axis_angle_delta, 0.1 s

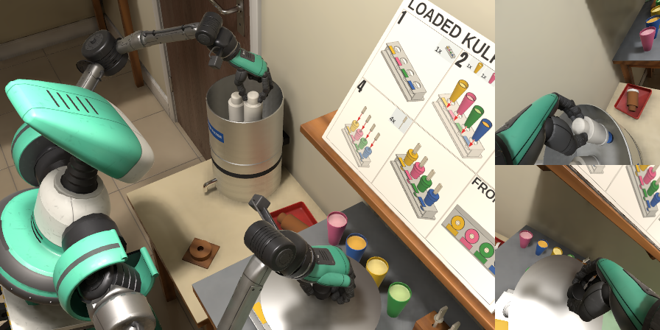R 456 -461 1024, 0 0 -100, 99 -16 0, 25, tips 15 26 124, 21 66 125, 4 66 125, -12 61 122, -28 63 109. L 635 131 960, -1 0 -100, -88 47 1, 23, tips 16 -27 124, 24 -64 126, 7 -65 125, -10 -43 55, -22 -41 51. Base. Camera 113 -866 1887, 31 61 -73, 88 -47 -2

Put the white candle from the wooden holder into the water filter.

right position: 0.0 0.0 0.1; gripper: 1.0; thumb: 0.1 2.5 -0.8; index: -0.1 -1.3 -0.4; middle: 0.0 -1.1 -0.5; little: 0.0 0.0 0.0
left position: -0.1 0.0 -3.4; rotation: -0.96 -0.05 0.27 0.1; gripper: 0.8; thumb: 0.4 -3.3 -1.3; index: -0.3 1.8 -0.6; middle: -0.1 1.7 -0.7; ring: 0.0 0.1 0.0; little: 0.0 0.0 0.0
base: 0.0 0.0 0.0
